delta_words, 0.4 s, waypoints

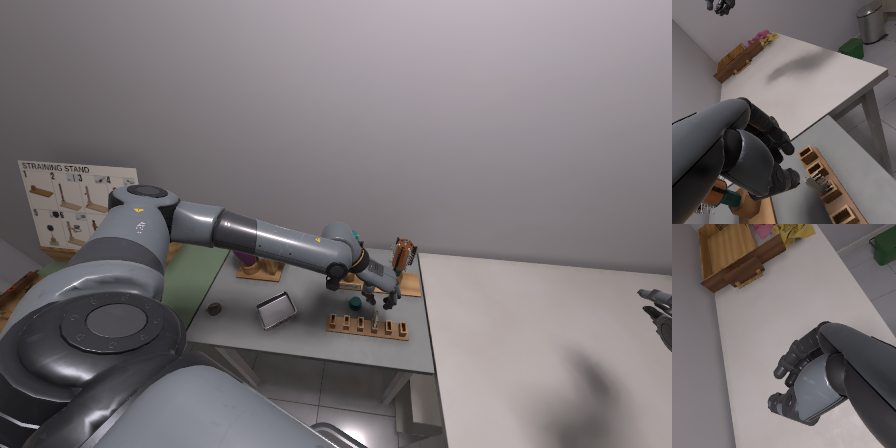R 589 416 213, 8 54 84, 69 58 -43, 17, tips 17 30 124, 25 64 124, 6 63 124, -13 40 66. L 115 592 307, 7 99 -8, -98 8 18, 17, tips 16 -30 124, 25 -64 125, 6 -63 125, -13 -40 67. Base. Camera 757, 0 70 71, 100 0 0

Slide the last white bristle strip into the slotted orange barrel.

R right 0 close 1t501500500i500500500m500500500r500500500 L left 1 down 63 near 7 tipnear 3 cw 3 tipright 1t500500500i500500500m500500500r500500500 B500500500
